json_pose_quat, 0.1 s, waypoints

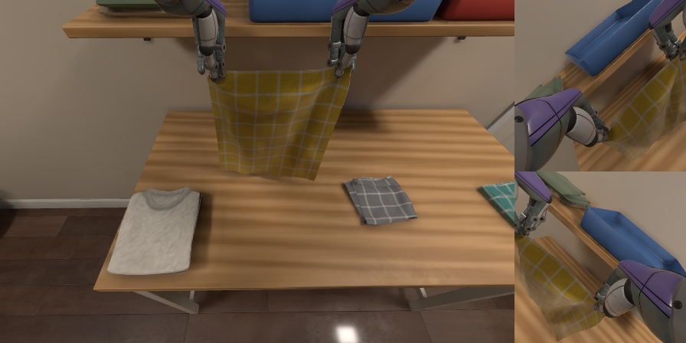R 533 -140 1136, 0 0 -100, 98 21 0, 0, tips 13 43 123, 22 49 125, 2 48 126, -12 47 122. L 533 74 1134, 0 0 -100, -98 21 0, 0, tips 15 -40 125, 21 -47 125, 8 -49 126, -13 -47 122. Base. Head 0 52. Camera 159 0 1315, 62 0 -78, 0 -100 0
{"right": {"position": [0.533, -0.140, 1.136], "rotation": [0.000, 0.627, 0.779, 0.001], "gripper": 0.000, "thumb": [0.013, 0.043, 0.123], "index": [0.022, 0.049, 0.125], "middle": [0.002, 0.048, 0.126], "ring": [-0.012, 0.047, 0.122]}, "left": {"position": [0.533, 0.074, 1.134], "rotation": [0.001, 0.627, -0.779, 0.000], "gripper": 0.000, "thumb": [0.015, -0.040, 0.125], "index": [0.021, -0.047, 0.125], "middle": [0.008, -0.049, 0.126], "ring": [-0.013, -0.047, 0.122]}, "base": [0.000, 0.000, 0.000], "head": [0.001, 0.899]}

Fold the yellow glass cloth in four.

{"right": {"position": [0.537, -0.145, 1.129], "rotation": [0.000, 0.623, 0.782, 0.001], "thumb": [0.018, 0.069, 0.110], "index": [0.019, 0.032, 0.118], "middle": [0.005, 0.038, 0.121]}, "left": {"position": [0.538, 0.076, 1.125], "rotation": [0.004, 0.629, -0.777, 0.001], "thumb": [0.018, -0.069, 0.111], "index": [0.019, -0.032, 0.117], "middle": [0.005, -0.039, 0.121], "ring": [-0.013, -0.048, 0.122]}, "head": [-0.008, 0.896]}
